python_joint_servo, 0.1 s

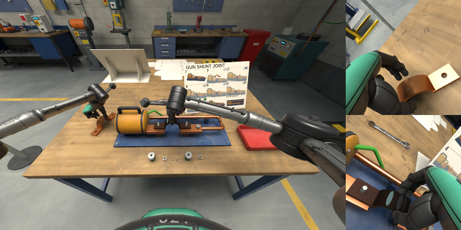R joints 68 26 -76 108 34 -90 75, 479 4 119, 0 0 -100, 100 -1 0, 28, tips 15 25 124, 23 68 125, 7 68 125, -10 40 61, -21 40 55. L joints 71 51 -81 77 42 -86 103, 566 411 46, 0 0 -100, -30 -95 0, 46, tips 15 -16 124, 24 -77 125, 6 -78 125, -10 -40 66, -21 -39 60. Torso joints 332. Base. Head 0 42. Camera 105 0 520, 71 0 -70, 0 -100 0
right.servo_j([1.189, 0.453, -1.330, 1.879, 0.590, -1.567, 1.311])
right.gripper.move(0.028)
right.move_thumb(0.015, 0.025, 0.124)
right.move_index(0.023, 0.068, 0.125)
right.move_middle(0.007, 0.068, 0.125)
right.move_ring(-0.010, 0.040, 0.061)
right.move_little(-0.021, 0.040, 0.055)
left.servo_j([1.231, 0.890, -1.408, 1.339, 0.727, -1.501, 1.805])
left.gripper.move(0.046)
left.move_thumb(0.015, -0.016, 0.124)
left.move_index(0.024, -0.077, 0.125)
left.move_middle(0.006, -0.078, 0.125)
left.move_ring(-0.010, -0.040, 0.066)
left.move_little(-0.021, -0.039, 0.060)
torso.move(0.332)
base.move(0.000, 0.000, 0.000)
head.move(0.001, 0.734)

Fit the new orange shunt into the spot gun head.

right.servo_j([1.216, 0.447, -1.299, 1.891, 0.623, -1.605, 1.297])
right.gripper.move(0.014)
right.move_thumb(0.017, 0.049, 0.117)
right.move_index(0.022, 0.054, 0.121)
right.move_middle(0.006, 0.056, 0.120)
right.move_ring(-0.010, 0.041, 0.058)
right.move_little(-0.021, 0.040, 0.054)
left.servo_j([1.224, 0.886, -1.409, 1.335, 0.724, -1.496, 1.809])
left.move_middle(0.007, -0.078, 0.125)
left.move_little(-0.021, -0.039, 0.059)
